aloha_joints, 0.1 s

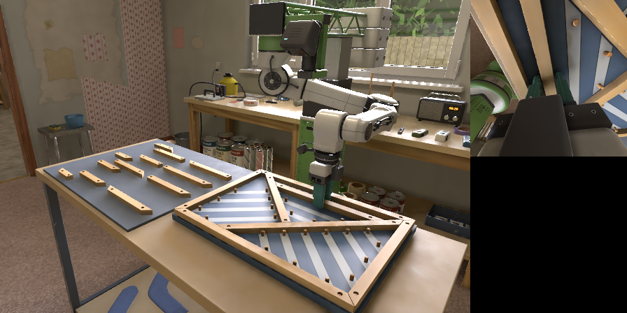R joints -112 77 91 110 -78 -93 -87, 557 338 35, 0 0 -100, 100 0 0, 31. Torso joints 350. Base. Camera 1324 698 468, -69 -63 -35, -67 74 0
[-1.961, 1.348, 1.588, 1.912, -1.357, -1.629, -1.519, 0.33, 0.350, 0.000, 0.000, 0.000]

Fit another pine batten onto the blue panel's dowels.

[-1.948, 1.381, 1.549, 1.941, -1.403, -1.658, -1.512, 0.33, 0.351, 0.000, 0.000, 0.000]
